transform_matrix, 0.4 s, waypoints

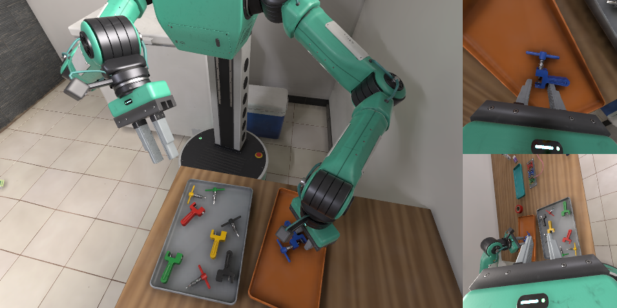R 659 198 1078, 37 52 -77, 17 -85 -49, 30. L 599 504 823, -1 2 -100, -72 -70 -1, 34. Camera 876 428 1408, -60 -26 -76, -38 93 -1
right matrix: 0.914 0.168 0.370 0.659 -0.052 -0.855 0.517 0.198 0.403 -0.491 -0.772 1.078; gripper: 0.030
left matrix: 0.698 -0.716 -0.010 0.599 -0.716 -0.698 0.020 0.504 -0.022 -0.007 -1.000 0.823; gripper: 0.034

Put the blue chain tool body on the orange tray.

right matrix: 0.913 0.169 0.370 0.659 -0.052 -0.855 0.516 0.198 0.404 -0.491 -0.772 1.078
left matrix: 0.698 -0.716 -0.010 0.600 -0.716 -0.698 0.020 0.504 -0.022 -0.007 -1.000 0.868
